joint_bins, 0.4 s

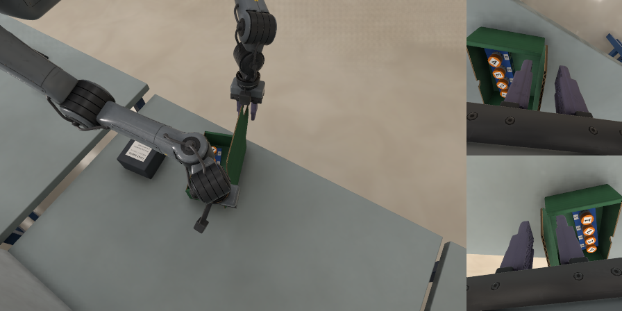R joints 31 -7 3 59 37 -93 -139, 574 -204 174, -5 17 -98, -97 -23 1, 32. L joints 63 23 -90 74 -63 -15 58, 501 88 173, 3 -17 -99, 97 23 -1, 32. Torso joints 650. Base. Camera 772 -412 932, -28 40 -87, 89 46 -7

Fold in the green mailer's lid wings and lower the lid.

128 128 128 128 128 128 128 20 128 128 128 128 128 128 128 19 128 128 128 128
